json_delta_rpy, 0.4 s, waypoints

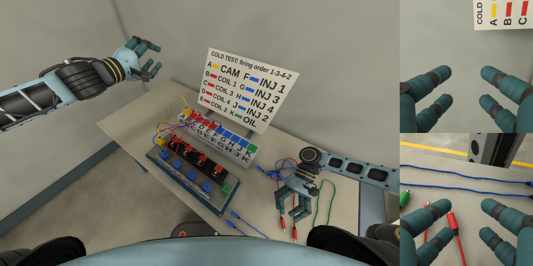R 188 -327 893, -69 44 -57, 49 87 9, 30, tips 19 -23 131, 19 23 131, -19 23 131, -19 -23 131. L 598 133 1270, 85 -52 -11, -4 15 -99, 30, tips 19 23 131, 19 -24 131, -19 -24 131, -19 23 131. Base. Head -2 52. Camera 128 -3 1459, 61 -2 -79, -4 -100 0

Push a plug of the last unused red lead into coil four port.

{"right": {"position": {"x": -71.0, "y": -40.6, "z": -11.0}, "rotation": {"roll": 0.8, "pitch": 11.1, "yaw": 8.8}, "thumb": {"thumb_x": 0.0, "thumb_y": -0.1, "thumb_z": 0.0}, "index": {"index_x": 0.0, "index_y": 0.4, "index_z": 0.2}, "middle": {"middle_x": 0.0, "middle_y": 0.2, "middle_z": 0.1}, "ring": {"ring_x": 0.0, "ring_y": -0.3, "ring_z": 0.1}}, "left": {"position": {"x": -0.3, "y": -0.2, "z": 0.2}, "thumb": {"thumb_x": 0.0, "thumb_y": 0.5, "thumb_z": 0.0}, "index": {"index_x": 0.0, "index_y": -0.4, "index_z": -0.1}, "middle": {"middle_x": 0.0, "middle_y": 0.5, "middle_z": -0.5}, "ring": {"ring_x": 0.0, "ring_y": 0.0, "ring_z": 0.3}}, "base": {"forward": 0.2, "left": 0.0, "turn_left": 0.0}, "head": {"pan": 0.1, "tilt": 0.0}}
